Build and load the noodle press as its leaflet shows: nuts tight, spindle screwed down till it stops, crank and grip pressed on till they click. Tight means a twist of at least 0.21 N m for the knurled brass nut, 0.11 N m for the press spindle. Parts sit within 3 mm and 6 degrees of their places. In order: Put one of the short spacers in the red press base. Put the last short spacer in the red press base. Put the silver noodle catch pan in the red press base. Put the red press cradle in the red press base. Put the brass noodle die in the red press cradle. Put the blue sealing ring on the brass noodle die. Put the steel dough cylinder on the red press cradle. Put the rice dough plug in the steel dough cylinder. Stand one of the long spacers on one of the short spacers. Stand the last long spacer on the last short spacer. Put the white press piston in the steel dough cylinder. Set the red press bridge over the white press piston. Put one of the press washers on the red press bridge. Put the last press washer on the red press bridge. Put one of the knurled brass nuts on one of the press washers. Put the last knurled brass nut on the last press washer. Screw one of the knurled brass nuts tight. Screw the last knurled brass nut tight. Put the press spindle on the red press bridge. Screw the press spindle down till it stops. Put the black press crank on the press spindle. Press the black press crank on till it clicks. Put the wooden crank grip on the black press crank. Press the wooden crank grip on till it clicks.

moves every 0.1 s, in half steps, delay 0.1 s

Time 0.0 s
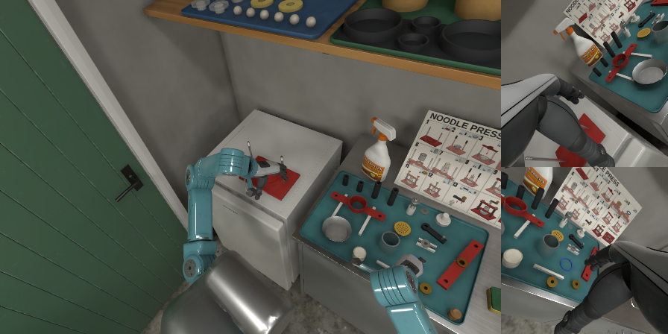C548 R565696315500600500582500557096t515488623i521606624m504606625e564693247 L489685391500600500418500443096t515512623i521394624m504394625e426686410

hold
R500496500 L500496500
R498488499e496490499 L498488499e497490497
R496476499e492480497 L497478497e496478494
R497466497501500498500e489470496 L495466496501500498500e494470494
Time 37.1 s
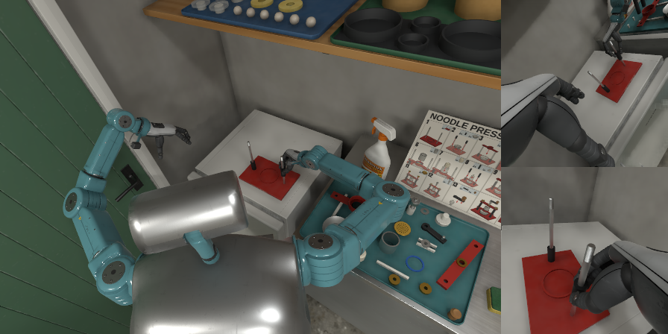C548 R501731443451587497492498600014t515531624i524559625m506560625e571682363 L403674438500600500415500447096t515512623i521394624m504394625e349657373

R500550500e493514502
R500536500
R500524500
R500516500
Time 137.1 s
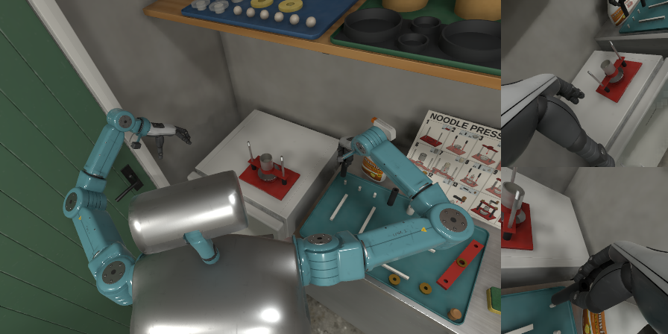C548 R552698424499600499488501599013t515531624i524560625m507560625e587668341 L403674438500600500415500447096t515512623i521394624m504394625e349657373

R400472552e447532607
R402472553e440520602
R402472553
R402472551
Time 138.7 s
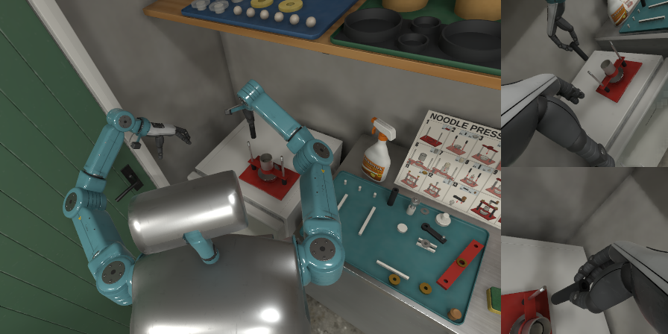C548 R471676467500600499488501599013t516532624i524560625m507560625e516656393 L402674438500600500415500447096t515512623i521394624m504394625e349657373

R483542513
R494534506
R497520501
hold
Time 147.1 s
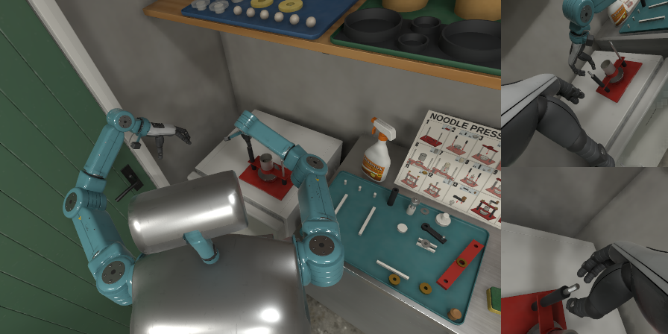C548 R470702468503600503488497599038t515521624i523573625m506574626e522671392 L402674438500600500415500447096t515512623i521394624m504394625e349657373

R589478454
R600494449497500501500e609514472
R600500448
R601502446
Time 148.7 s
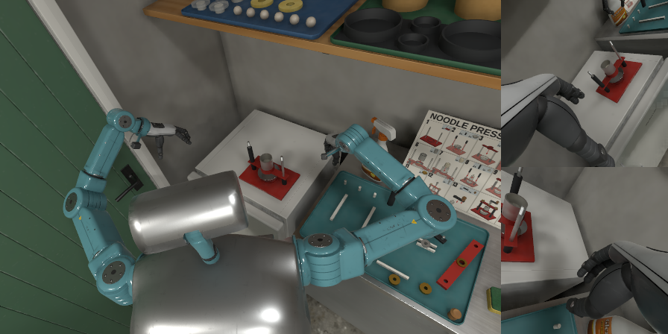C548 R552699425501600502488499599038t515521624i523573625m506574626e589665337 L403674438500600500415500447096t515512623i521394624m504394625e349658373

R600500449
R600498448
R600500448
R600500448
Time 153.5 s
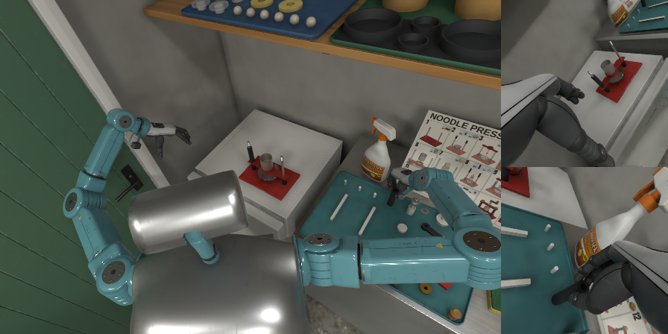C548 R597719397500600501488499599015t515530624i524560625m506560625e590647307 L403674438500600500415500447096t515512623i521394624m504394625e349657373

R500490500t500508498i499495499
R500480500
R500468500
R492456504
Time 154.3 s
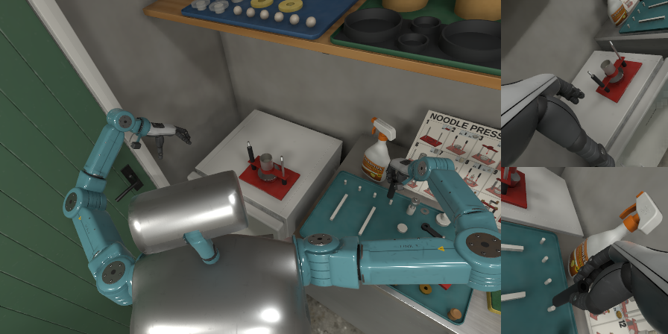C548 R590706400500600501488499599014t515530624i524559626m507560625e590644307 L403674438500600500415500447096t515512623i521394624m504394625e349657373

R405472544t501510497i499495498m499496498
R404474546t502511497m499495498
R404474546t502513497i499494498m500494498
R404472546
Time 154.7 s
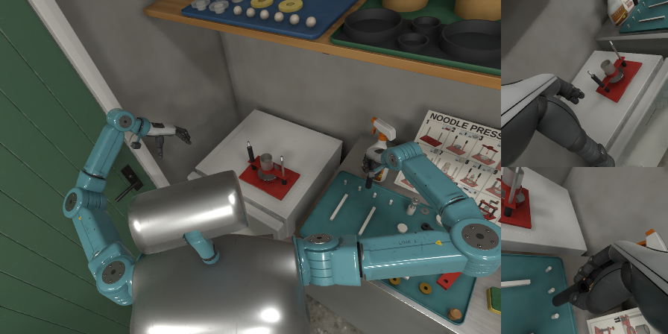C548 R571700410500600500488500599014t515530624i524559625m506560625e591650317 L403674438500600500415500447096t515512623i521394624m504394625e349657373

R404472546t501512497
R404474546
R406474546e477568604
R404474546e461556614
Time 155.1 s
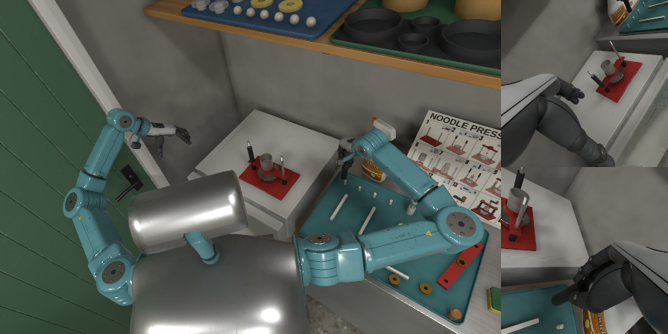C548 R551694419500600500488499599014t516531624i524559625m507560625e589664336 L403674438500600500415500447096t515512623i521394624m504394625e349657373

R404472547e454542611
R404474546t500508498i499495498m499496498
R404474546
R402474545
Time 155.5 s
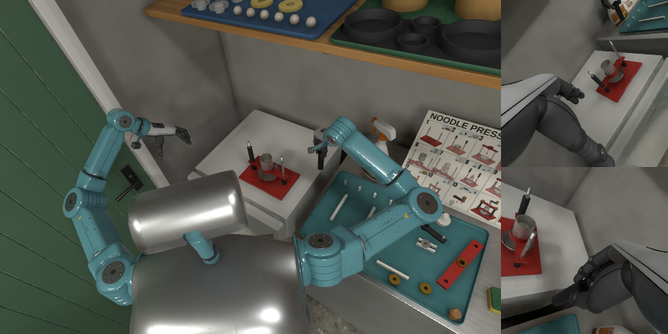C548 R531689429500600500488500599014t516530624i524559625m506560625e578671359 L403674438500600500415500447096t515512623i521394624m504394625e349657373

R404472546
R409474543
R415476539
R428484532
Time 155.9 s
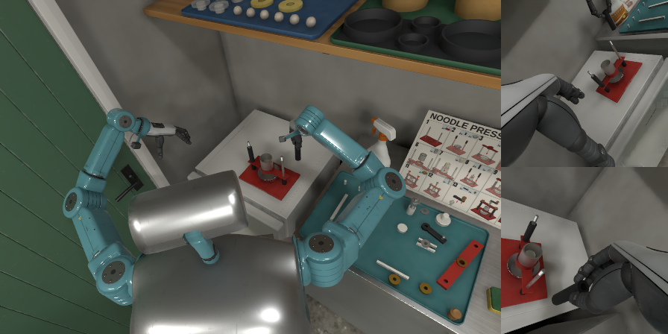C548 R511683438500600500488500599014t515530624i524559625m506560625e563671376 L403674438500600500415500447096t515512623i521394624m504394625e349657373

R442494527
R462506519
R480514510
R495514502
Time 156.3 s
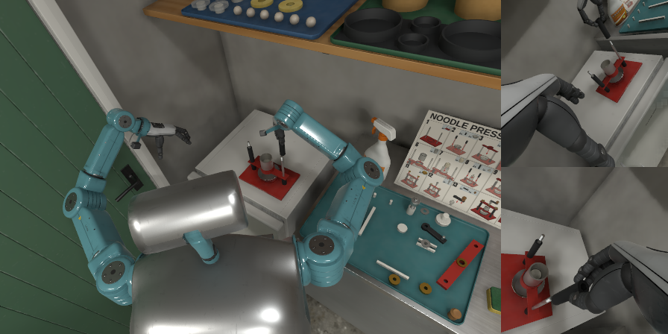C548 R501683443500600500488500599014t515530624i524559625m506560625e555670381 L402674438500600500415500447096t515512623i521394624m504394625e349657373

R500508500500500500500
hold
hold
hold
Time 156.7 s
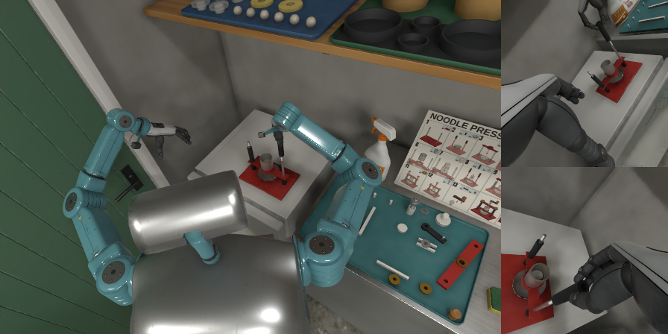C548 R500684443500600500488500599014t515530624i524559625m506560625e555671381 L403674438500600500415500447096t515512623i521394624m504394625e349657373

R500502500
R499504502498500499500
R499508502
R500508500
R500508500
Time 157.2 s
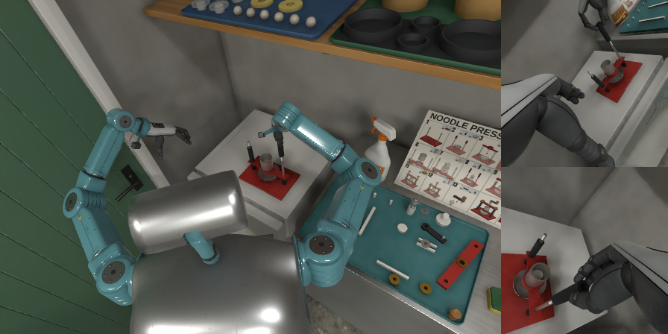C548 R500685443500600499488501599014t515530624i524559625m506560625e555671381 L403674438500600500415500447096t515512623i521394624m504394625e349657373

R500508500
R500508500
R500510500
R500508500
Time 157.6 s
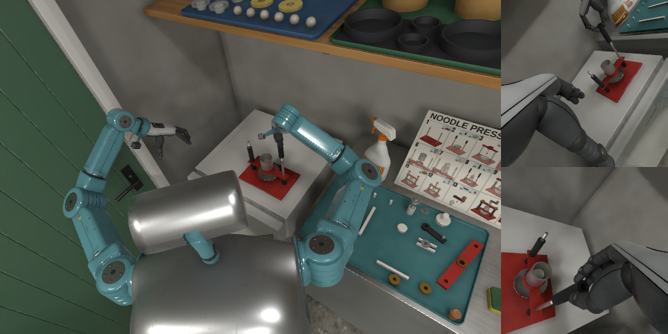C548 R500687443500600499488501599014t515530624i524559625m506560625e555672380 L403674438500600500415500447096t515512623i521394624m504394625e349657373

R500506500
hold
R500502500
hold
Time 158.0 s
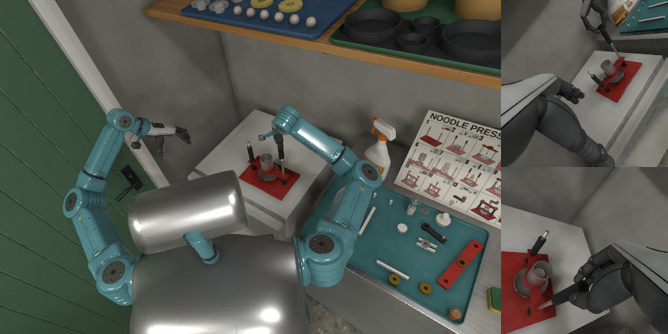C548 R500688443500600499488501599014t515530624i524559625m506560625e555673380 L403674438500600500415500447096t515512623i521394624m504394625e349657373

hold
hold
R500504500
R500512500
R500526500
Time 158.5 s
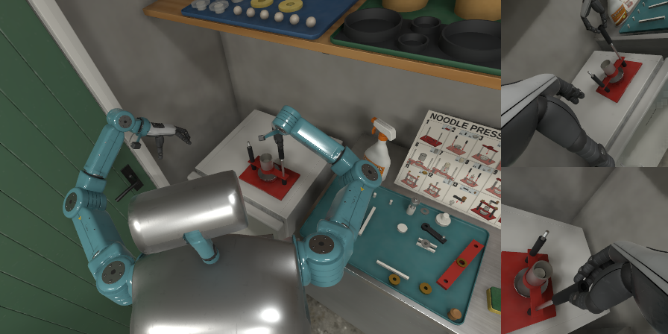C548 R500689443500600499488501599014t515530624i524559625m506560625e556673380 L403674438500600500415500447096t515512623i521394624m504394625e349657373

R500538500e510514491
R501554498e511520487
R501568498
R502572501
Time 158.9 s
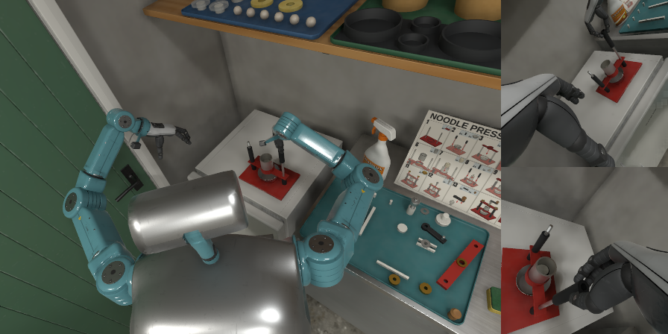C548 R500698443500600499488501599014t515530624i524559625m506560625e557678378 L403674438500600500415500447096t515512623i521394624m504394625e349657372

R500572500
R501564498
R501552498
R500538500
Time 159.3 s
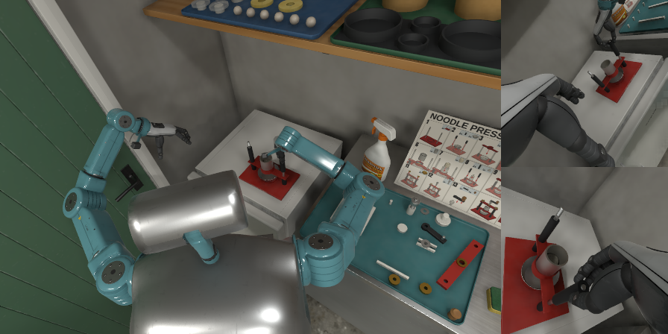C548 R500712443500600499488501599014t515530624i524559625m506560625e558684375 L403674438500600500415500447096t515512623i521394624m504394625e349657372

R500526500
R500518500
R500512500
R500506500
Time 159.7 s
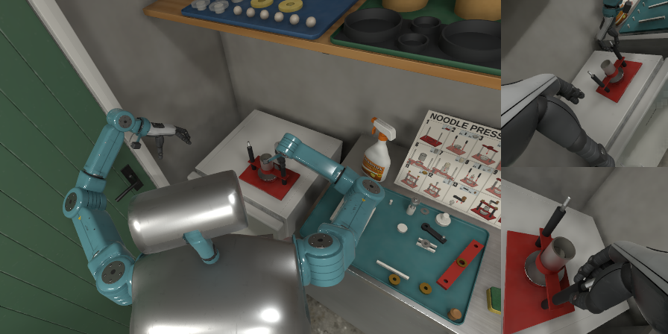C548 R500717443500600499488501599014t515530624i524559625m506560625e558686374 L403674438500600500415500447096t515512623i521394624m504394625e349657372

hold
hold
R500500500t500506498i499497499m500498499
Rt500502500i500499500m500499500
Rt500499500i500501500m500501500
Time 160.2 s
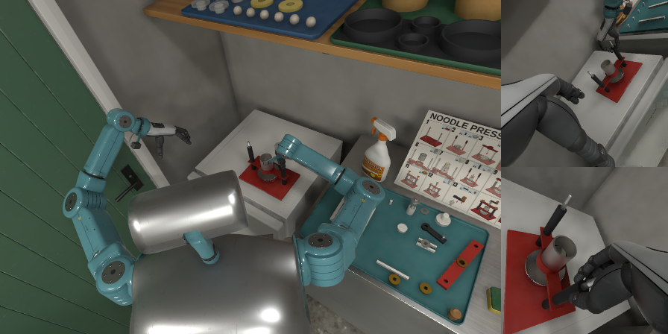C548 R500718443500600499488501599014t515530624i524559625m506560625e558686373 L403674438500600500415500447096t515512623i521394624m504394625e349657372

Rt500499500i500501500m500501500
Rt500498500i500502500m500502500
Rt500498500i500503500m500503500
Rt500495500i500507500m500506500
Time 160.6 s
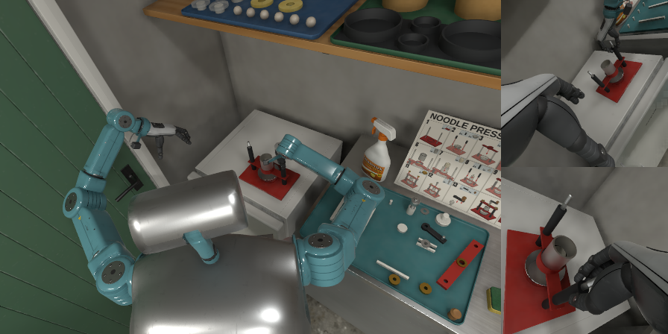C548 R500718443500600499488501599019t515528625i524561625m506562625e558686373 L403674438500600500415500447096t515512623i521394624m504394625e349657372

Rt500494500i500509500m500508500
Rt500496500m500507500
Ri500504500
Ri500502500
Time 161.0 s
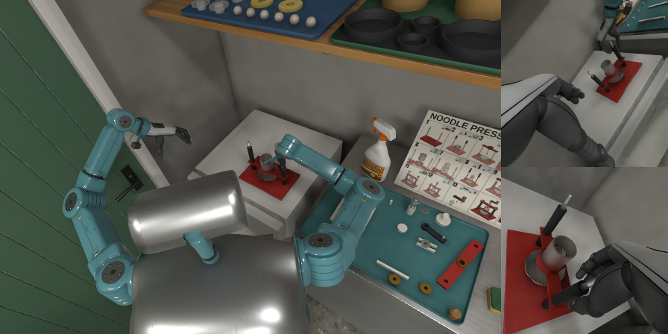C548 R500718443500600499488501599032t515522625i524570625m506570625e558686373 L403674438500600500415500447096t515512623i521394624m504394625e349657372

hold
hold
R500492500
R500482500
R500466500
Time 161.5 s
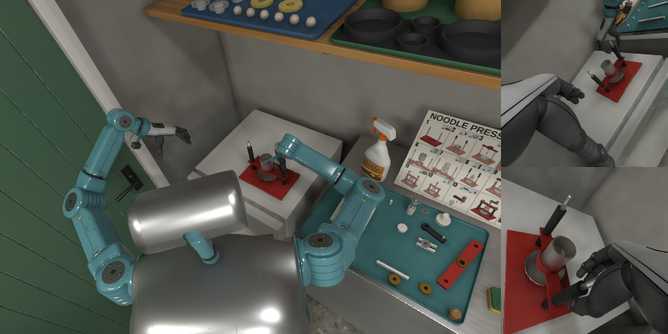C548 R500716443500600499488501599034t515522625i524571625m506571625e558686374 L403674438500600500415500447096t515512623i521394624m504394625e349657372

R501450498
R508430496
R520422492e515460507
R553446476
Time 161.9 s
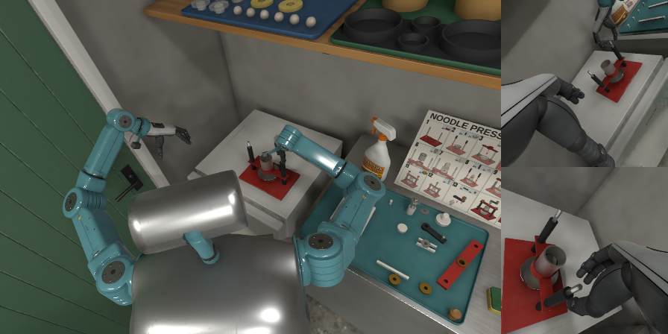C548 R502703442500600500488500599034t515522625i524571625m506571625e559680376 L402674438500600500415500447096t515512623i521394624m504394625e349657373

R583476461
R599498451
R602506448
R602510450
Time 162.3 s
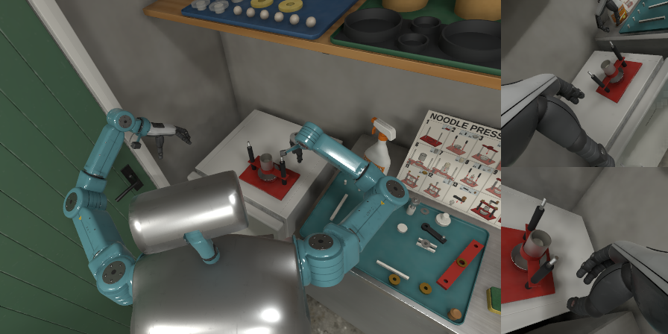C548 R521701433500600500488500599034t515522625i524571625m506571625e574677362 L403674438500600500415500447096t515512623i521394624m504394625e349658373

R601508452
R602508450
R602508450
R602508450499502502500
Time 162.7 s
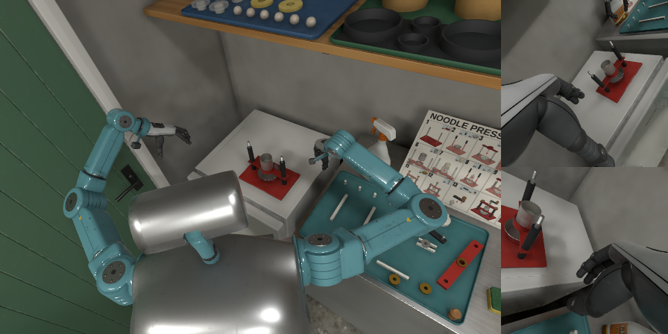C548 R542702423500600500488500599034t515522625i524571625m506571625e587669341 L403674438500600500415500447096t515512623i521394624m504394625e349658373

R602508450
R602508450
R601508452
R601508452e497430423
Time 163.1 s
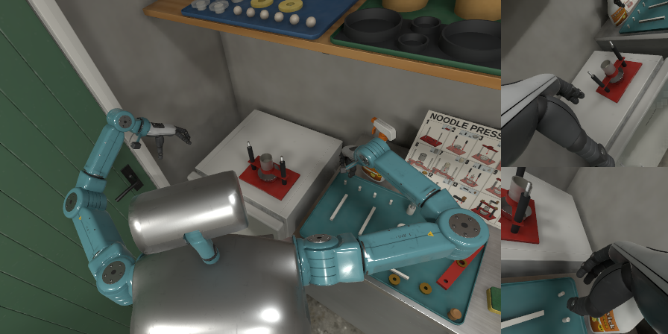C548 R563704412499600500489500599034t515522625i524571625m506571625e591652320 L403674438500600500415500447096t515512623i521394624m504394625e349658373

R602510450e492448436
R602510450
R602510450
R602508450
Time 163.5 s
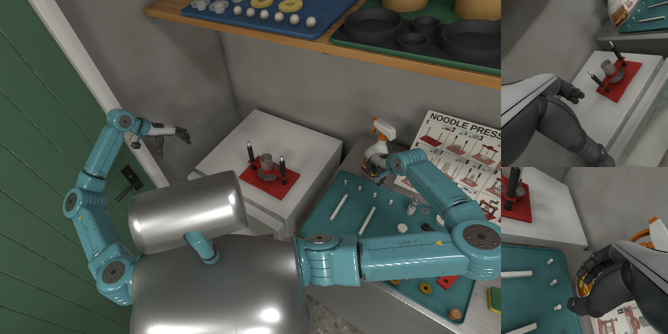C548 R584706402499600500489500599034t515522625i524571625m506571625e589643308 L403674438500600500415500447096t515512623i521394624m504394625e349657373

R602508450
R602508450
R602510450
R602510450
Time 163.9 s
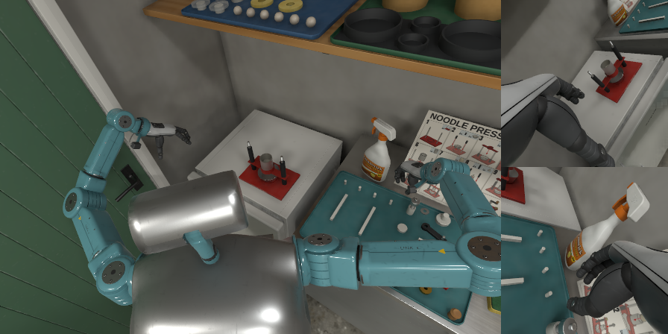C548 R606708391499600500489500599034t515522625i524571625m506571625e589644302 L403674438500600500415500447096t515512623i521394624m504394625e349657373

R600508449
R600508449
R599510451
R591520457
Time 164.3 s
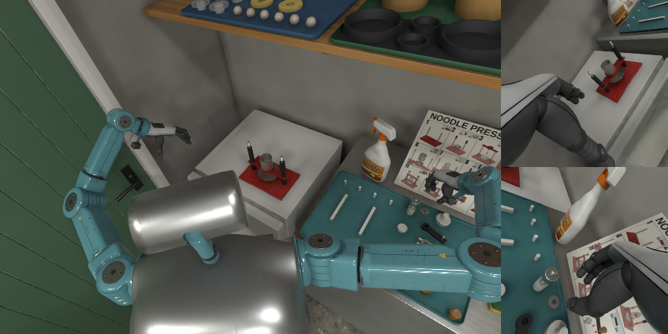C548 R627709381499600500489500599034t515522625i524571625m506571625e590649303 L403674438500600500415500447096t515512623i521394624m504394625e349657373

R578532463
R551542475
R527548488
R510540495
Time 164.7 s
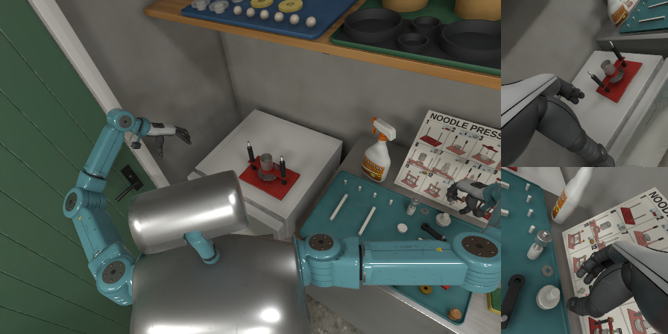C548 R638718375499600500489500599034t515522625i524571625m506571625e591654309 L403674438500600500415500447096t515512623i521394624m504394625e349657373

R503526499
R500512500
hold
hold
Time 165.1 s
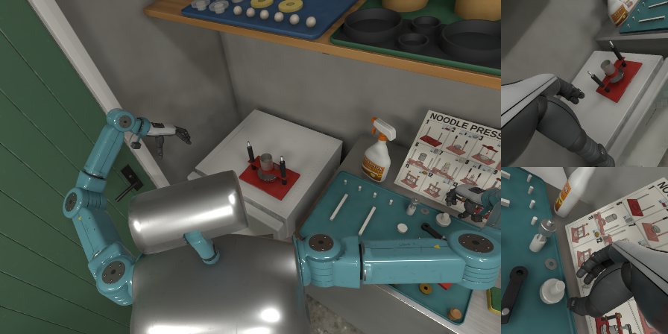C548 R639721375499600500489500599034t515522625i524571625m506571625e591655310 L403674438500600500415500447096t515512623i521394624m504394625e349657373

R498502499
R494504500
R487510500
R482516498501498498500
R480522497
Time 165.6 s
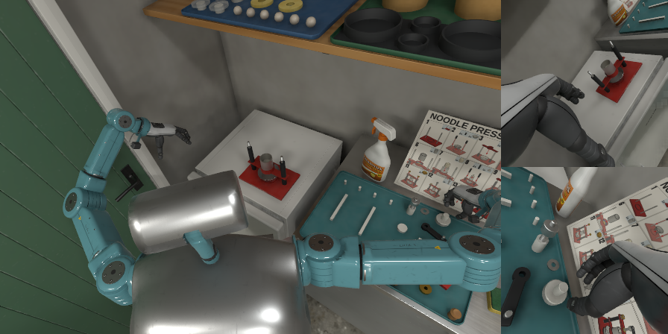C548 R636723375500600500488500599034t515522625i524571625m506571625e591654308 L403674438500600500415500447096t515512623i521394624m504394625e349657373

R481526500
R487528500
R496526501
R498520499
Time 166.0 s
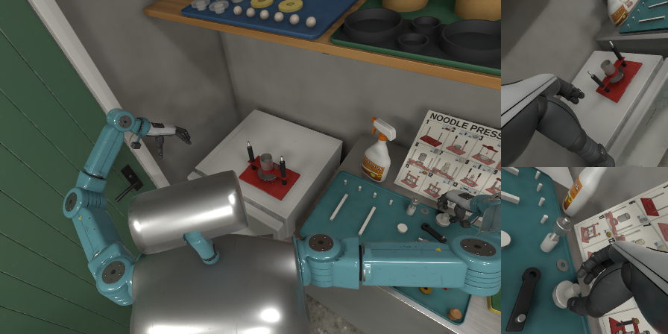C548 R634729375500600500488500599034t515522625i524571625m506571625e591655307 L403674438500600500415500447096t515512623i521394624m504394625e349657373

R500512500
R500504500
R500502500
hold
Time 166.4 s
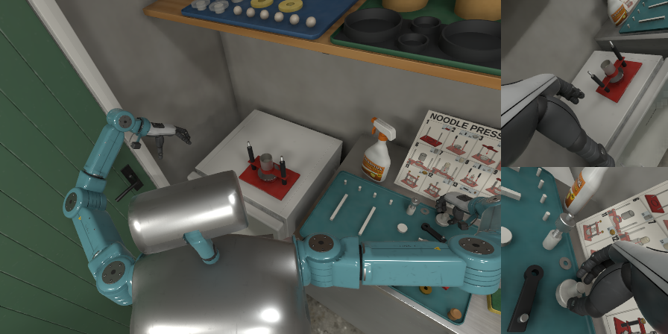C548 R634730375500600500488500599034t515522625i524571625m506571625e591655307 L403674438500600500415500447096t515512623i521394624m504394625e349657373

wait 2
Rt500506500i500495500m500495500
hold
Rt500506500i500495500
Rt500505500i500495500m500495500
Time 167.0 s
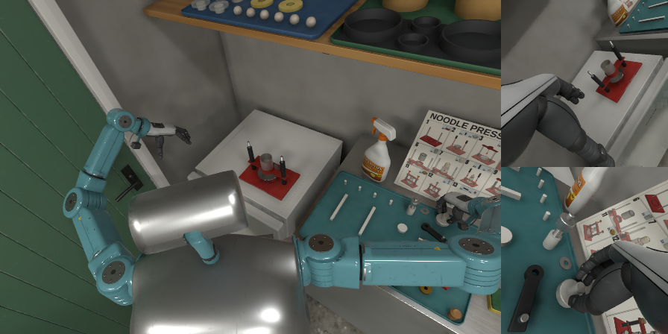C548 R634730375500600500488500599024t515528625i524567625m506567625e591655307 L403674438500600500415500447096t515512623i521394624m504394625e349657373

Rt500505500i500495500
Rt500505500i500495500m500495500
Rt500505500i500495500m500495500
Rt500505500i500495500m500495500
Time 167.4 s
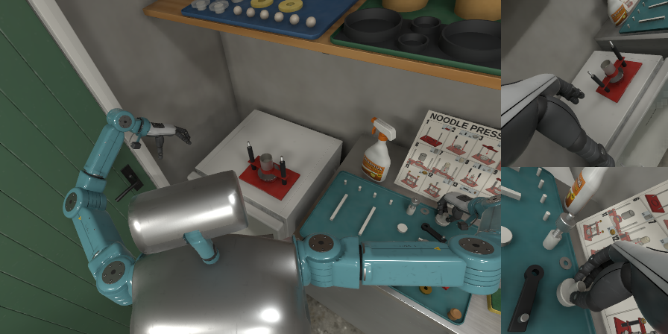C548 R634730375500600500488500599013t515533625i524561626m506561625e591655307 L403674438500600500415500447096t515512623i521394624m504394625e349657373

Rt500500499i499500500m500495500
Rt500505498i499498499m500499499
Rt501510497i499496498m500498498
Rt501514496i499494498m500497498
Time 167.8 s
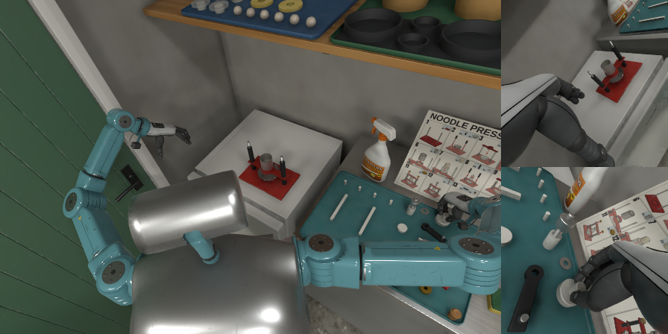C548 R634730375500600500488500599011t515533624i524560625m506560625e591655307 L403674438500600500415500447096t515512623i521394624m504394625e349657373

R500496500m500496498
R500488500m500495498
R500478500
R500464500
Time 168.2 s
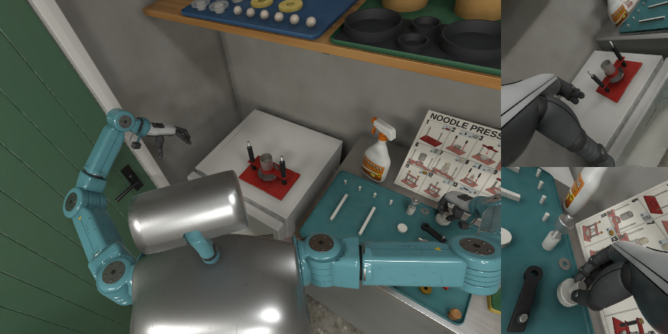C548 R634728375500600500488500599010t515535624i524560625m506560625e591655307 L403674438500600500415500447096t515512623i521394624m504394625e349657373

R498448499i499493498
R497432503
R482422511t502512496
R458418524m500494497
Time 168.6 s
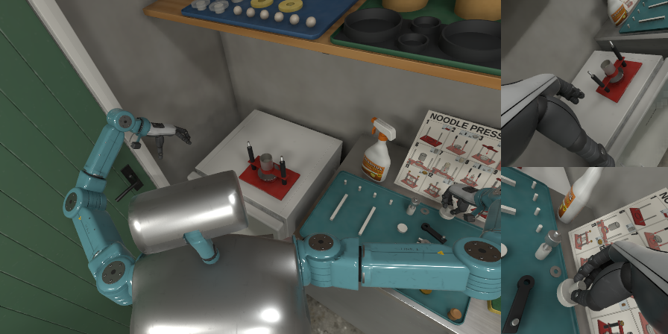C548 R632715376500600500488500599010t515535624i524560625m506560625e590650303 L403674438500600500415500447096t515512623i521394624m504394625e349657373

R435430535
R415454545
R404474552
R401480555
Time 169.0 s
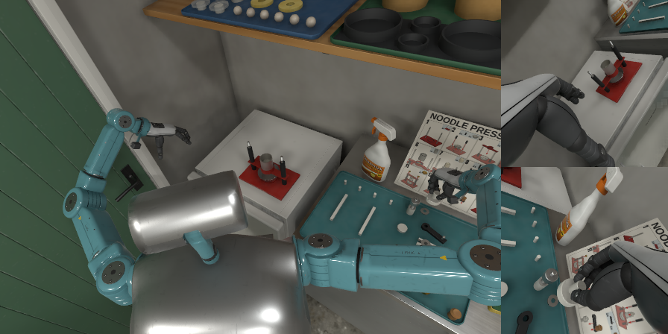C548 R616704385501600499488501599010t515535624i524560625m506559625e588644300 L403674438500600500415500447096t515512623i521394624m504394625e349657373

R401480555
R401482555
R402482553
R402482553
